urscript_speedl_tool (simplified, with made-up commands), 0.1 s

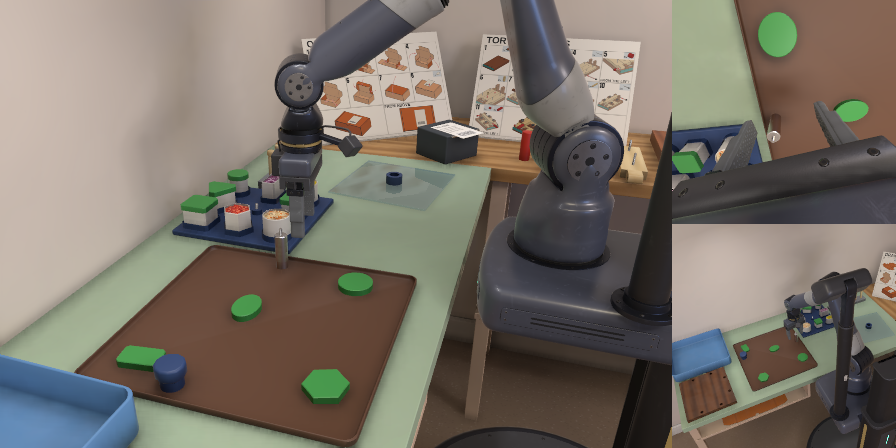R -54 421 891, 0 100 1, -15 1 -99, 72. Base. Camera 537, 0 44 90, 100 0 0

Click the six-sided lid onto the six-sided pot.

speedl(in_tool([0.067, 0.230, -0.003, 0.00, 0.00, -0.20]), a=5)
rq_move(88)
set_base([0.000, 0.000, 0.00])
